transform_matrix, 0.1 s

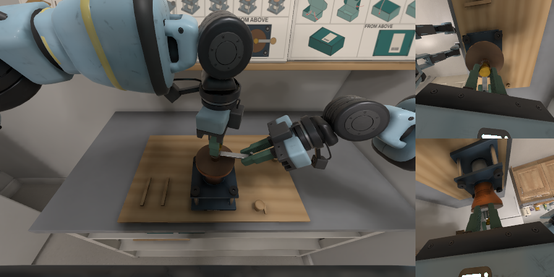R 401 -97 1056, 7 77 -64, -100 8 0, 18. L 409 -21 1088, 0 0 -100, 94 -34 0, 25. Base. Head 0 46. Camera 175 0 1351, 70 0 -71, 0 -100 0
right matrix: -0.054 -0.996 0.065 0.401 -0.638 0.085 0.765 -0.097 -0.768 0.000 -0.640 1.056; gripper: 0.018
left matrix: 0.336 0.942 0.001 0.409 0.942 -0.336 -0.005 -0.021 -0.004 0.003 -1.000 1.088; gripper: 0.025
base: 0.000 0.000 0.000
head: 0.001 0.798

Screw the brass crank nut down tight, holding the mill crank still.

right matrix: -0.056 -0.996 0.065 0.403 -0.639 0.086 0.764 -0.097 -0.767 0.001 -0.642 1.056; gripper: 0.017
left matrix: 0.768 0.641 -0.001 0.409 0.641 -0.768 -0.005 -0.020 -0.004 0.003 -1.000 1.075; gripper: 0.000
head: 0.001 0.796
